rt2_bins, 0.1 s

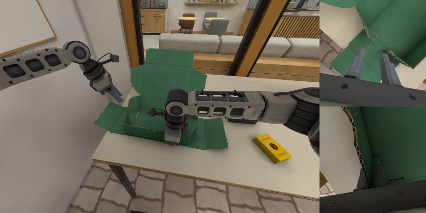R 380 -19 15, 1 0 -100, 99 -11 1, 3. L 510 216 124, 16 -36 -92, -89 -45 3, 30. Base. Head 5 43. Camera 122 7 444, 73 6 -68, 9 -100 0

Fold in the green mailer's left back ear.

0 128 128 128 128 128 128 255 130 126 129 129 135 140 176 128 128 128 128 128
